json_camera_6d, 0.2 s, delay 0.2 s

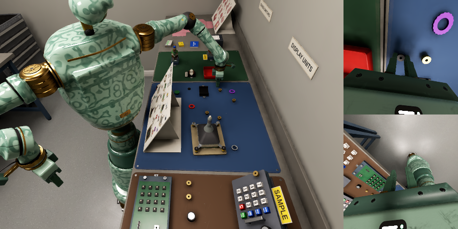R -384 217 651, 5 70 71, -87 -32 38, 25. L 314 -207 1350, 6 70 71, -12 72 -69, 20. Base. Camera 848, -5 -70 -71
{"right": {"position": [-0.384, 0.217, 0.651], "rotation": [-0.498, 0.638, -0.588, -0.866, -0.325, 0.381], "gripper": 0.025}, "left": {"position": [0.314, -0.207, 1.350], "rotation": [0.991, 0.051, -0.126, -0.124, 0.715, -0.688], "gripper": 0.020}, "base": [0.000, 0.000, 0.000]}

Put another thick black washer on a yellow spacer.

{"right": {"position": [-0.384, 0.217, 0.651], "rotation": [-0.497, 0.638, -0.588, -0.866, -0.323, 0.382], "gripper": 0.025}, "left": {"position": [0.312, -0.210, 1.345], "rotation": [0.991, 0.050, -0.127, -0.124, 0.715, -0.688], "gripper": 0.014}, "base": [0.000, 0.000, 0.000]}
